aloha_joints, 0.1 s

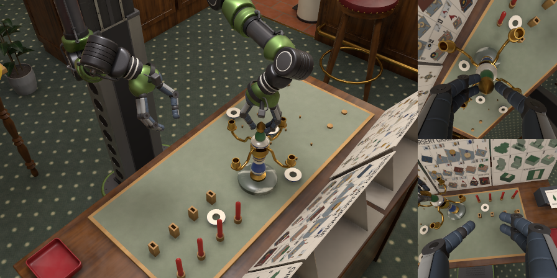R joints 18 1 130 51 -104 84, 523 -250 358, 57 0 -82, 0 -100 -1, 42, tips 0 -30 145, 12 29 147, -12 29 147. L joints -18 55 34 32 -113 56, 661 -26 263, 0 0 -100, -85 -53 0, 24, tips 0 21 145, 12 -20 146, -12 -20 146. Torso joints 838. Base. Camera 1182 -725 1112, -50 48 -72, 72 70 -4
[-0.316, 0.957, 0.586, 0.566, -1.964, 0.985, 0.19, 0.000, 0.021, 0.145, 0.012, -0.020, 0.146, -0.012, -0.020, 0.146, 0.310, 0.014, 2.272, 0.882, -1.813, 1.474, 0.33, 0.000, -0.030, 0.145, 0.012, 0.029, 0.147, -0.012, 0.029, 0.147, 0.838, 0.000, 0.000, 0.000]

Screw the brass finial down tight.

[-0.293, 0.804, 0.878, 0.695, -1.814, 1.445, 0.20, 0.000, 0.022, 0.145, 0.012, -0.021, 0.147, -0.012, -0.020, 0.146, 0.309, 0.013, 2.273, 0.882, -1.813, 1.474, 0.33, 0.000, -0.030, 0.145, 0.012, 0.028, 0.146, -0.012, 0.029, 0.146, 0.838, 0.000, 0.000, 0.000]
